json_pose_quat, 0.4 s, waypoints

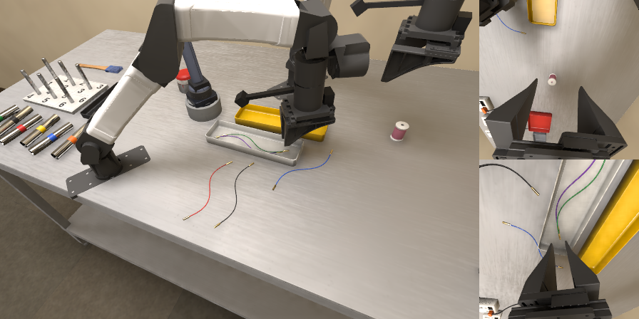R 275 80 51, 1 4 -100, -90 43 1, 22. L 328 304 167, 0 -2 -100, -48 88 -2, 75. Camera 619 -213 478, -61 30 -74, 52 85 -9
{"right": {"position": [0.275, 0.080, 0.051], "rotation": [0.013, -0.533, 0.846, 0.013], "gripper": 0.022}, "left": {"position": [0.328, 0.304, 0.167], "rotation": [0.001, 0.249, -0.968, 0.009], "gripper": 0.075}}

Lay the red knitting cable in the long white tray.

{"right": {"position": [0.217, -0.049, 0.056], "rotation": [0.033, -0.672, 0.739, 0.036]}}
